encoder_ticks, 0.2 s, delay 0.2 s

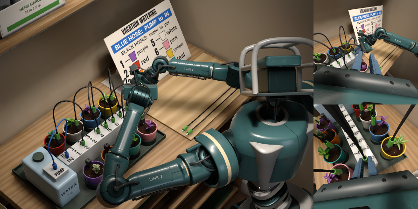R joints 80 -9 -75 43 -82 60 -45, 565 200 116, 4 68 -73, 100 -5 2, 14. L joints 111 84 -80 132 -86 57 22, 427 228 328, 70 -47 -55, -55 -83 1, 22. Torso joints 371. Base. Camera -671 911 1488, 60 -41 -69, -56 -83 1
2953,1941,1197,2532,1120,2729,1540,14,3311,3001,1133,3549,1072,2691,2295,22,371,0,0,2048

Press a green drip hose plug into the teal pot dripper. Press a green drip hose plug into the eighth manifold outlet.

2933,1938,1189,2519,1117,2720,1525,0,3310,3000,1132,3547,1072,2690,2293,22,371,0,0,2048
